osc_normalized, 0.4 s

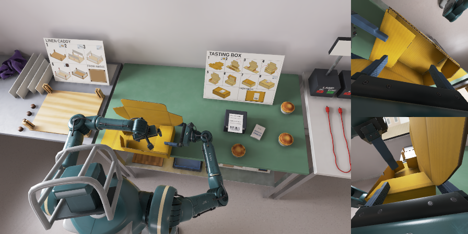R 469 -126 89, 5 99 -12, 100 -5 -1, 110. L 416 -33 128, 21 3 -98, -35 93 -5, 110. Base. Camera -50 -359 1220, 48 16 -86, 17 -98 -9

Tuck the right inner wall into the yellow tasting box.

[0.000, 0.000, 0.000, 0.000, 0.000, 0.000, -1.00, 0.210, -0.380, 0.034, 0.104, -0.285, -0.517, -1.00, 0.000, 0.000, 0.000]
